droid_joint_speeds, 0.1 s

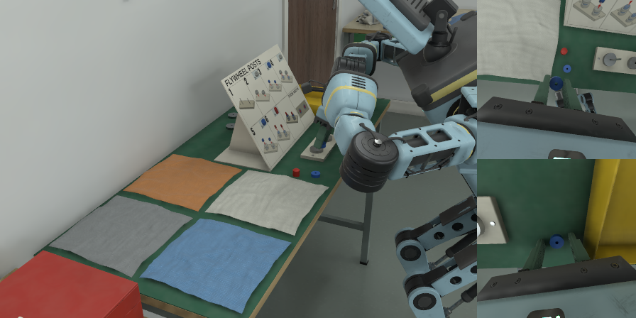R joints 116 68 -83 143 87 -93 82, 343 -263 13, 1 -2 -100, -12 -99 2, 46. L joints 125 40 -70 128 -92 97 -119, 443 125 134, 27 -13 -95, -42 -91 0, 25. Torso joints 293. Base. Camera 466 1365 721, 14 -88 -46, -99 -14 -4

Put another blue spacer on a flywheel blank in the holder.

[0.00, 0.00, 0.00, 0.00, 0.00, 0.00, 0.00, 0.63, 0.00, 0.00, 0.00, 0.00, 0.00, 0.00, 0.00, 0.82, 0.000, 0.000, 0.000, 0.00]
